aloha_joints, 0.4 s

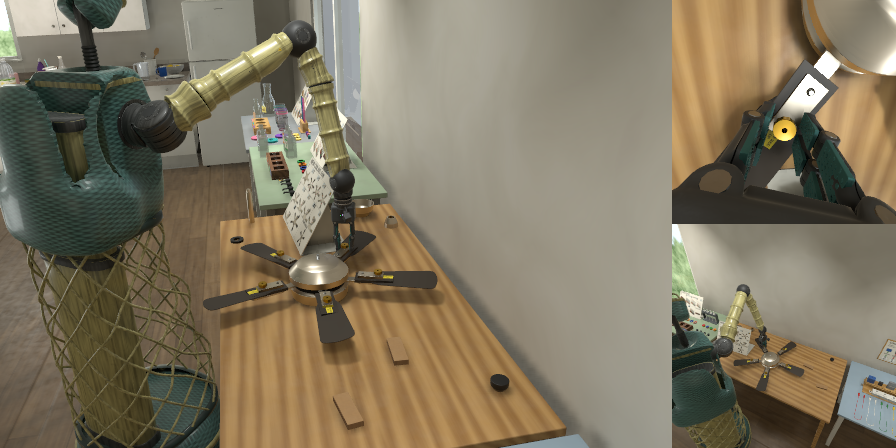R joints 124 30 -35 114 -112 16 -131, 435 -651 862, 0 0 -100, -35 94 0, 34. Torso joints 784. Base. Camera -1208 -1509 1708, 81 44 -39, 46 -89 -4
[2.167, 0.531, -0.617, 1.983, -1.959, 0.271, -2.285, 0.31, 0.784, 0.000, 0.000, 0.000]

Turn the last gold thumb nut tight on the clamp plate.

[2.174, 0.543, -0.610, 1.982, -1.990, 0.259, -2.360, 0.12, 0.784, 0.000, 0.000, 0.000]
